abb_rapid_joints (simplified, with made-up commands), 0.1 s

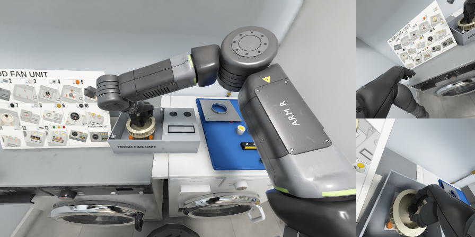R joints 125 8 -113 92 84 -87 118, 531 -19 89, 0 1 -100, 80 -59 -1, 19, tips 15 30 124, 24 63 125, 6 64 125, -10 43 56, -22 42 50. L joints 124 100 -75 124 97 -92 20, 331 422 204, 0 0 -100, -100 9 0, 96, tips 15 12 123, 21 -106 124, 4 -106 125, -13 -107 122, -28 -104 102. Torso joints 203. Base. Head -20 35. Camera 142 -27 444, 69 -28 -67, -34 -94 5
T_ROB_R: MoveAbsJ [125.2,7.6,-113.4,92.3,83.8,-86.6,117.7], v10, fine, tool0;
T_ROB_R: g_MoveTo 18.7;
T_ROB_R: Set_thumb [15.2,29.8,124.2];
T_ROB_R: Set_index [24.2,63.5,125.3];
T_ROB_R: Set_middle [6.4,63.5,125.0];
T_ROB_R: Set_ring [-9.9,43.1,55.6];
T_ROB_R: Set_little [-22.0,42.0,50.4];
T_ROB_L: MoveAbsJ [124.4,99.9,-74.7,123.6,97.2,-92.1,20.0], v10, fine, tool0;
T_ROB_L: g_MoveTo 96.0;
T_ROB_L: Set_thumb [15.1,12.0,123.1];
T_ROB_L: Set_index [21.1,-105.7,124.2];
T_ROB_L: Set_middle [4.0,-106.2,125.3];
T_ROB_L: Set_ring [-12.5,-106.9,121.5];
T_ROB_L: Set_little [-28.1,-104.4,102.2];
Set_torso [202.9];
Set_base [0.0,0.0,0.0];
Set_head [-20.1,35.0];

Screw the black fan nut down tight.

T_ROB_R: MoveAbsJ [122.4,-1.5,-113.7,76.0,95.3,-101.5,136.4], v800, fine, tool0;
T_ROB_R: g_MoveTo 3.9;
T_ROB_R: Set_thumb [17.2,39.8,121.2];
T_ROB_R: Set_index [22.9,56.8,123.4];
T_ROB_R: Set_middle [6.1,58.6,123.1];
T_ROB_R: Set_ring [-10.0,43.3,55.5];
T_ROB_R: Set_little [-21.4,41.1,51.1];
T_ROB_L: MoveAbsJ [124.5,99.8,-74.5,123.6,97.3,-92.3,20.1], v10, fine, tool0;
Set_torso [202.0];
